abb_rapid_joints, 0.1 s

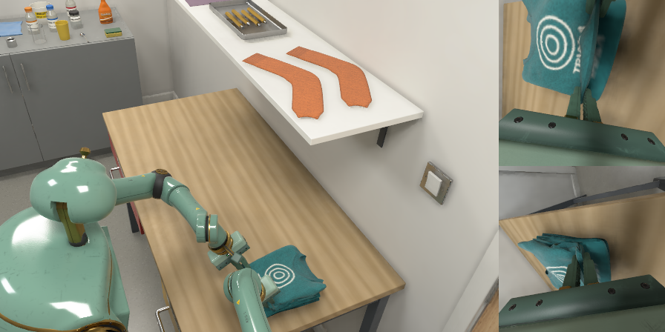R joints 94 36 -95 116 -152 81 -30, 540 -83 68, 49 21 -85, -87 -2 -50, 8. L joints 77 28 -76 115 76 -105 23, 527 53 68, 49 -15 -86, -87 -2 -50, 7. Torso joints 241. Base. Camera 159 -724 1142, 34 71 -62, 91 -40 3
T_ROB_R: MoveAbsJ [93.9,36.2,-94.7,115.6,-151.7,81.0,-30.2], vmax, fine, tool0;
T_ROB_R: g_MoveTo 7.6;
T_ROB_L: MoveAbsJ [77.3,28.1,-76.3,115.2,75.6,-105.1,22.8], vmax, fine, tool0;
T_ROB_L: g_MoveTo 6.6;
Set_torso [241.3];
Set_base [0.0,0.0,0.0];

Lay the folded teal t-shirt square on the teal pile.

T_ROB_R: MoveAbsJ [93.9,36.3,-94.8,116.2,-151.8,81.4,-29.9], vmax, fine, tool0;
T_ROB_R: g_MoveTo 5.4;
T_ROB_L: MoveAbsJ [77.4,28.3,-76.5,116.0,76.0,-105.6,23.7], vmax, fine, tool0;
T_ROB_L: g_MoveTo 5.3;
Set_base [0.0,-0.3,0.0];
